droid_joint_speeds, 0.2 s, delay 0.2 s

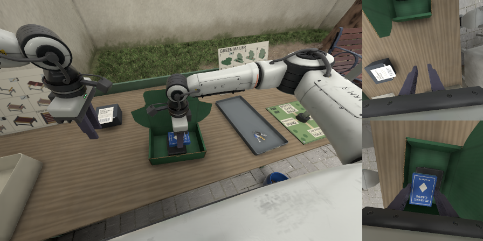R joints 89 28 -100 104 -93 81 -7, 423 -86 106, 0 -1 -100, 99 -12 0, 66. L joints 121 33 -121 104 -73 82 -35, 452 200 225, 2 17 -98, -99 11 0, 30. Torso joints 381. Base. Camera 144 -20 566, 62 -17 -77, -26 -96 0

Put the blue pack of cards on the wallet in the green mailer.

[-0.23, -0.08, -0.12, -0.19, -0.19, -0.19, -0.05, 0.52, 0.00, 0.01, 0.00, 0.01, 0.00, 0.00, 0.00, 0.77, 0.000, 0.000, 0.000, 0.00]
